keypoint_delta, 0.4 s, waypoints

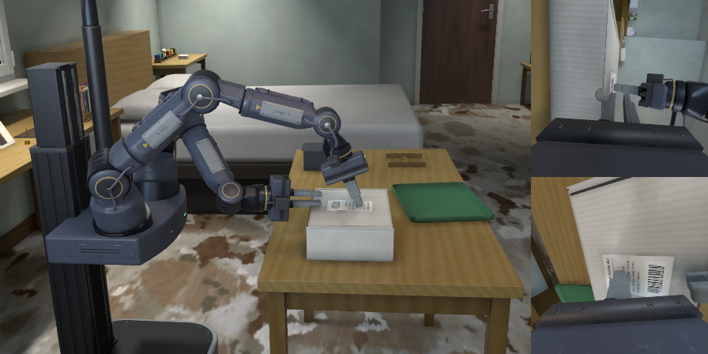R 218 543 1516, 36 93 -5, -93 36 12, 0. L 112 532 1520, 99 9 12, 9 -100 -1, 13. Base. Camera 643, -1 30 96, 100 4 0

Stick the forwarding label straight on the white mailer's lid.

R501512500497501500497501500 L472498496500500500500500500 B500500500
